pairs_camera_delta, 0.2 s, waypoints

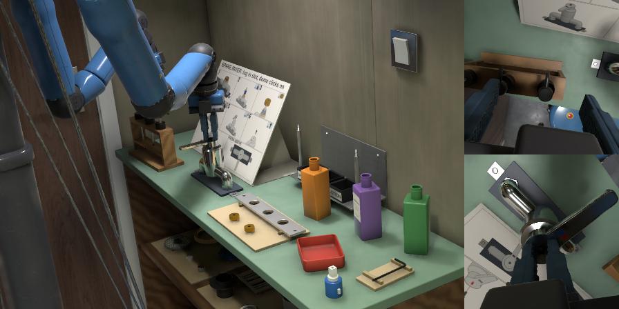R -60 -54 2027, 10 93 35, -99 6 14, 15. L -218 -191 2171, 26 82 51, 48 35 -80, 94. Base. Camera 801, -10 -93 -35

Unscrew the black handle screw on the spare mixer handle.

R: position x=+0 y=-1 z=+0 rotation rx=+0.0 ry=-0.2 rz=-0.1 grip=-15 | L: position x=+0 y=+0 z=+0 rotation rx=+0.0 ry=+0.0 rz=+0.0 | base forward=+0 left=+0 turn_left=+0.0
